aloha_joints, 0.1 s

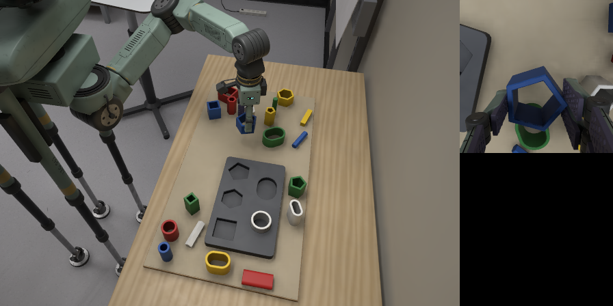R joints -67 113 73 107 64 99 119, 657 60 117, 0 1 -100, -27 96 1, 54. Torso joints 587. Base. Camera 724 -618 820, -10 61 -79, 98 17 0
[-1.166, 1.965, 1.271, 1.867, 1.110, 1.723, 2.069, 0.45, 0.587, 0.000, 0.000, 0.000]

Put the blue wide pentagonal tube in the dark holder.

[-1.058, 1.980, 1.278, 1.877, 1.094, 1.703, 1.952, 0.37, 0.587, 0.000, 0.000, 0.000]
